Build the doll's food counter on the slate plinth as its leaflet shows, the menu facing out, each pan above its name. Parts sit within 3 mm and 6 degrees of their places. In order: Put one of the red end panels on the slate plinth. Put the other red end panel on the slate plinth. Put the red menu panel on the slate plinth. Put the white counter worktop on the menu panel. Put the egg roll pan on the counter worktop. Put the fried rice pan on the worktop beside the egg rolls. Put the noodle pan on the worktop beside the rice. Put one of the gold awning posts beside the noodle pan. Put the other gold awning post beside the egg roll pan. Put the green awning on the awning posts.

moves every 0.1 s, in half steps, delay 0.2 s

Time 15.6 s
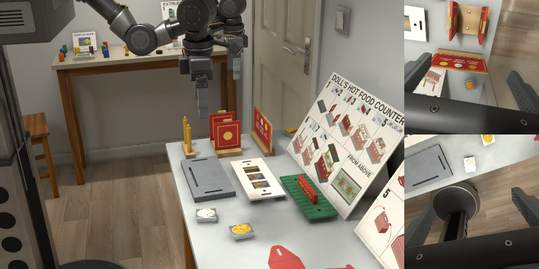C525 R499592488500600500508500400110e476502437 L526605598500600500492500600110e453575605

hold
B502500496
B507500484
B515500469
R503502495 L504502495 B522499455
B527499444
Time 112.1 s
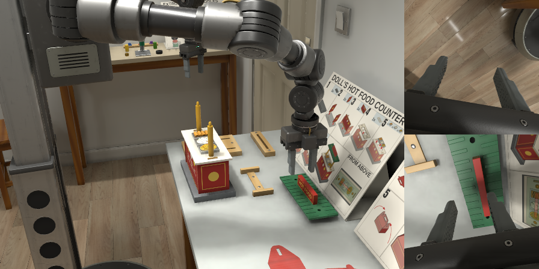C525 R567650507499600500598501518045e528546474 L492629676500600500434500425068e444533701

hold
L500498500
R498500499
hold
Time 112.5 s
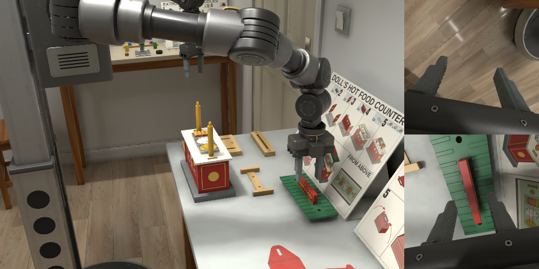C525 R569654507500600500598500518045e528549477 L492629676500600500434500425068e444533701

R500508500
R500520500
R499530502
R499534502
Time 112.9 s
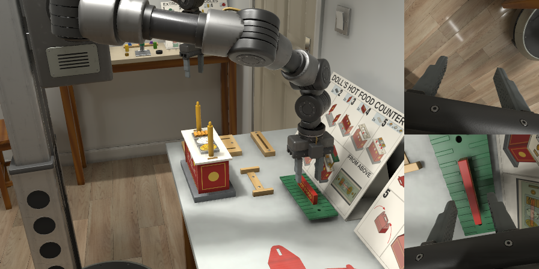C525 R569656507500600500598500518045e528551477 L492629676500600500434500425068e444533701

R500532500
R501528498
R500518500
R498508499
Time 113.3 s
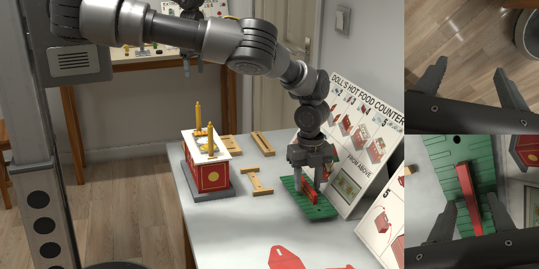C525 R569663507500600500598500518045e527556480 L492629676500600500434500425068e444533701

hold
R500500500500500500460
R500500500502500501460
R500500500500500500460
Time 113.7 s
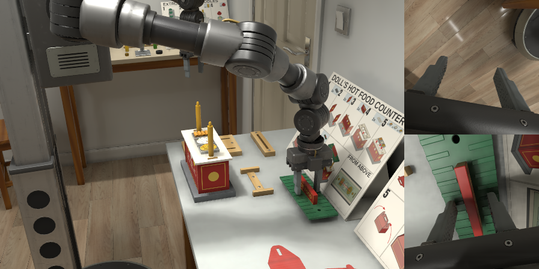C525 R569664507500600500598500518042e527557481 L492629676500600500434500425068e444533701

R501500498500500500472
hold
hold
hold
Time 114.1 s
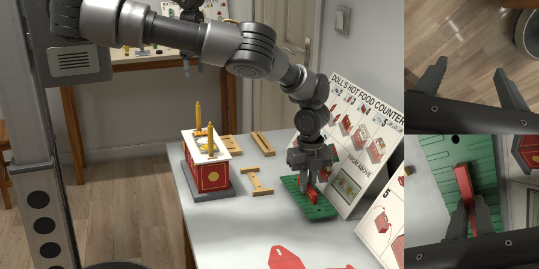C525 R569664507500600500598500518011e527557481 L492629676500600500434500425068e444533701

hold
R500484500
R497464501
R492448503e507454477
R480438508
R463426517
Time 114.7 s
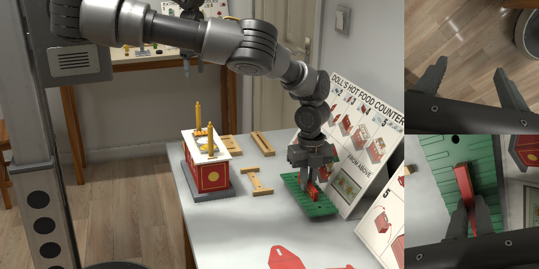C525 R569660507500600500598500518011e527554479 L492629676500600500434500425068e444533701

R445418526
R433418532
R430420535499498502500e497444479 Le502500501
R426424537e499446488
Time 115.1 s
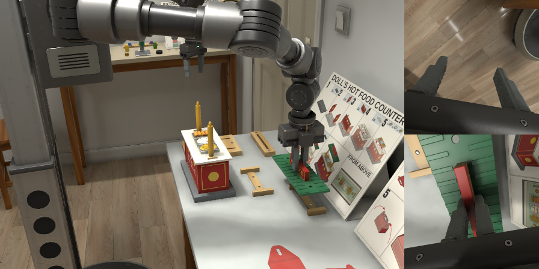C525 R562645510500600500598499518011e528542471 L492629676500600500434500425068e444533701

R423428538e498452495
R420432536e498458499
R419432538e499460506
R416434539e500458518
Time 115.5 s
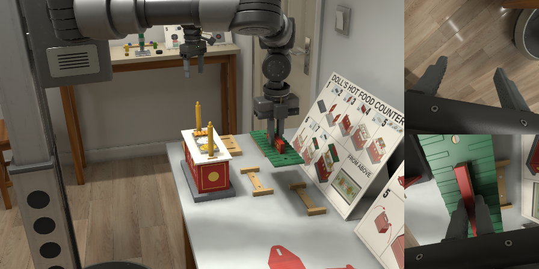C525 R544627519501600500598499518011e527528467 L492629677500600500434500425068e444533701

R415438541e499444533
R414440545502498501500e497436543
R412446544e496446549
R409454545499498502500e499458557
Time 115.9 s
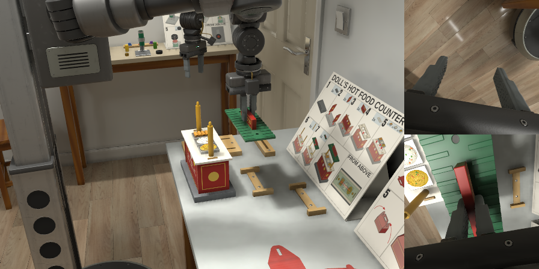C525 R528614526501600500598499518011e527520471 L492629676500600500434500425068e444533701

R410468543e500468564
R422488537
R439508530
R462524519
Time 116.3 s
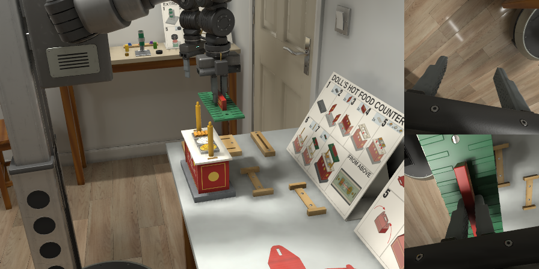C525 R509604535501600500598499520011e526511483 L492629676500600500434500425068e444533701

R482532509
R495522502
hold
R498500499
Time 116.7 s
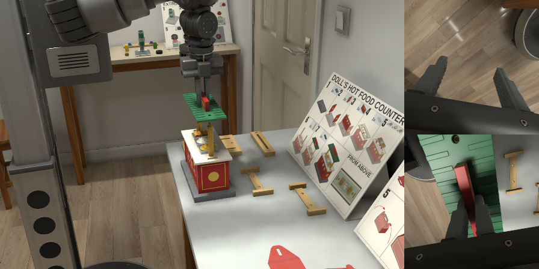C525 R500609540500600500598500520011e527515492 L492629677500600500434500425068e444533701

hold
hold
hold
hold
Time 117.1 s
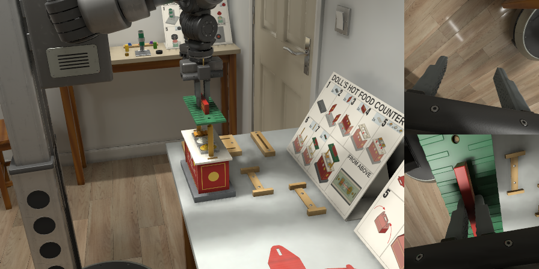C525 R500610540500600500598500520011e527515492 L492629676500600500434500425068e444533701

R502502501500498500500
R502506501
R500510500
R500510500
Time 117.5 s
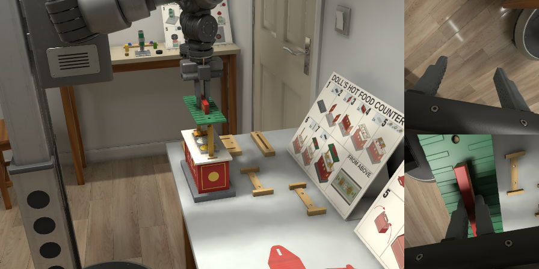C525 R500610540500600500598500521011e528515493 L492629676500600500434500425068e444533701

R501510498
R501510498
R500510500
R498510499
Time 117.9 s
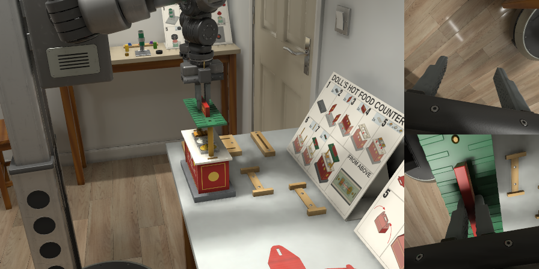C525 R500612540500600500598500521011e528517493 L492629677500600500434500425068e444533701

R498506499
hold
R500502500
hold
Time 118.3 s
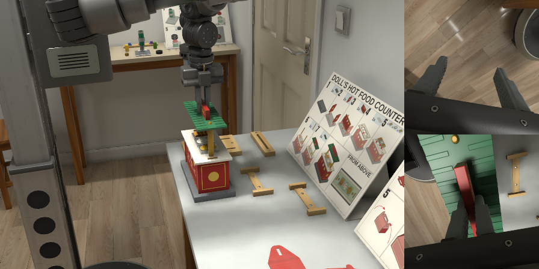C525 R500614540500600500598500521011e528519493 L492629677500600500434500425068e444533701

R500500500
hold
hold
hold
R500500500500500500517
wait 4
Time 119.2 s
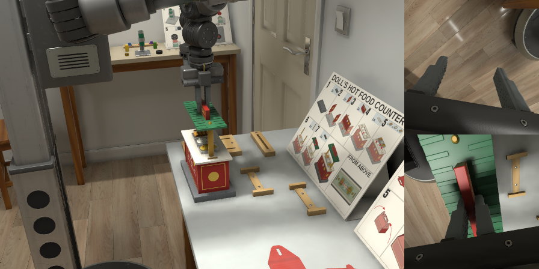C525 R500614540500600500598500521025e528519493 L492629676500600500434500425068e444533701

R500488500
R500472500500500500532
R499462497
R500458496
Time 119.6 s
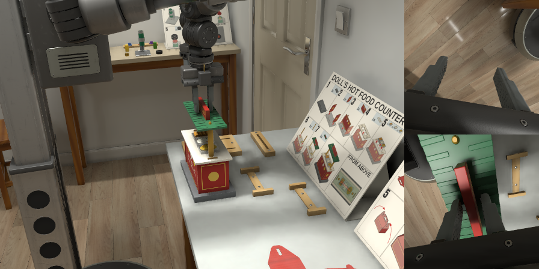C525 R500612540500600500598500521035e528516493 L492629676500600500434500425068e444533701

R509458482
R519462460
R532468435
R541472416e481480388
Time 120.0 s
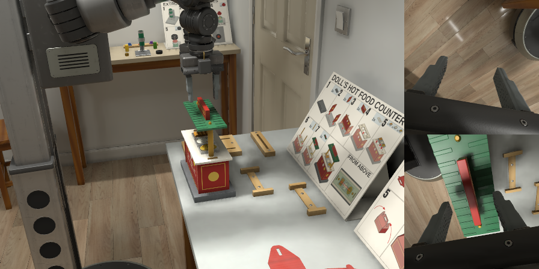C525 R501604538500600500598500521060e527511489 L492629677500600500434500425068e444533701

R543480407e470470392
R541484411e466474397
R532488431499500502500e471488419
R523494453e481500444
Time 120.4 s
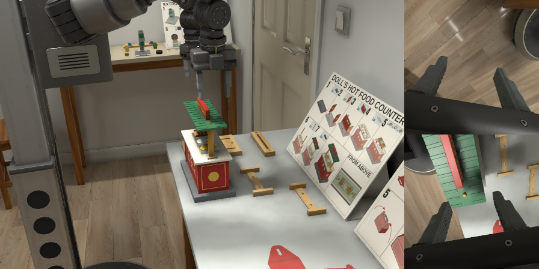C525 R509598522500600500598500521060e522505468 L492629676500600500434500425068e444533701

R514498476500500500500e490502471
hold
hold
hold
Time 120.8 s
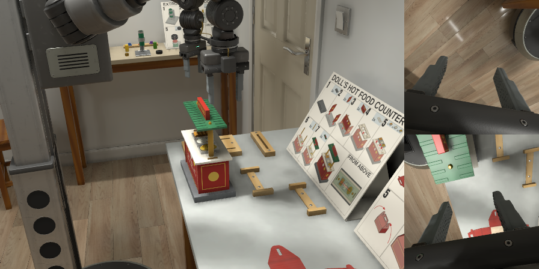C525 R514597511499600501598501521060e518504454 L492629676500600500434500425068e444533701

hold
hold
hold
hold
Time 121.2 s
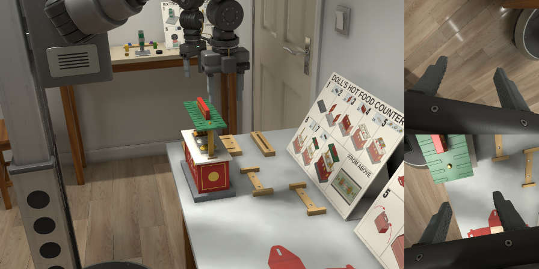C525 R514597511499600500598501521060e518504454 L492629677500600500434500425068e444533701

hold
hold
hold
hold
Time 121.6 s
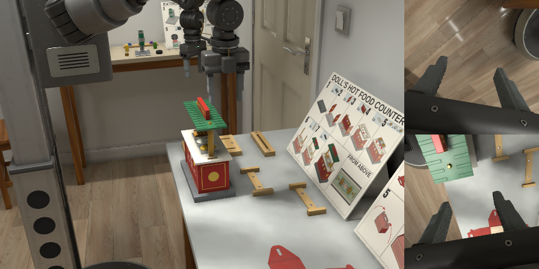C525 R514597511499600500598501521060e518504454 L492629676500600500434500425068e444533701

hold
hold
hold
hold
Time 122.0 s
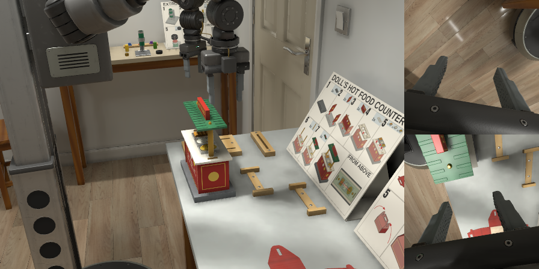C525 R514597511499600500598501521060e518504454 L492629676500600500434500425068e444533701

done
